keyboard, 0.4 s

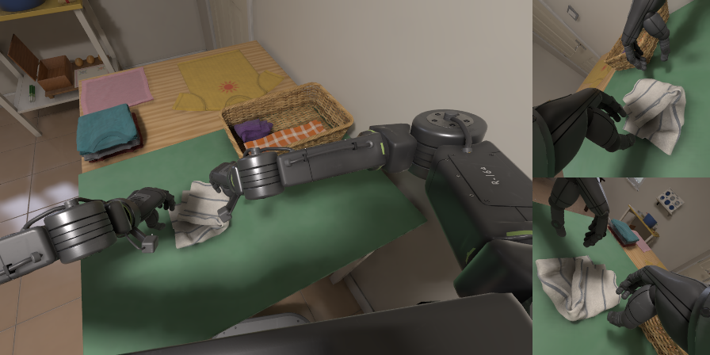R -94 485 292, -5 100 4, -71 -7 70, 30, tips 12 18 105, 18 61 106, 3 61 105, -11 61 102, -24 63 92. L -223 485 235, 1 100 7, -18 7 -98, 30, tips 13 -18 104, 17 -60 105, 3 -60 105, -11 -61 103, -23 -63 91. Base. Head -8 55. Camera 1372, 0 82 57, 100 0 0

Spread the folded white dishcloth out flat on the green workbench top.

R> a18 f4 w14 q4 z4 thumb 0 -2 0 index 0 2 0 middle 0 2 0 ring 0 2 0 little 0 2 0 L> a11 f2 w9 k1 e11 j1 z4 thumb 0 2 0 index 0 -2 0 middle 0 -2 -1 ring 0 -2 -1 little 0 -3 -1
